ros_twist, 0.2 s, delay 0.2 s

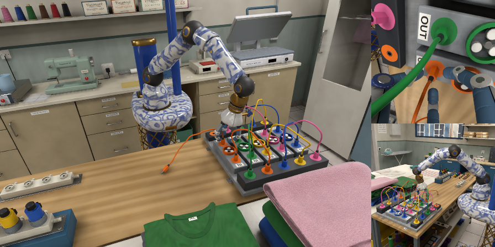R 464 225 88, -22 -18 -96, 93 -33 -15, 35, tips 0 -26 146, 22 13 146, -22 12 146. Base. Camera 1201 -126 612, -85 21 -48, 28 96 -7

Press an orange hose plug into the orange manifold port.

twist: {linear: {x: 0.089, y: 0.036, z: 0.088}, angular: {x: 0.38, y: -0.49, z: 0.00}}
gripper: {position: 0.035}
thumb: {thumb_x: 0.000, thumb_y: 0.000, thumb_z: 0.000}
index: {index_x: 0.000, index_y: 0.000, index_z: 0.000}
middle: {middle_x: 0.000, middle_y: 0.000, middle_z: 0.000}
cmd_vel: {linear: {x: 0.000, y: 0.000}, angular: {z: 0.00}}
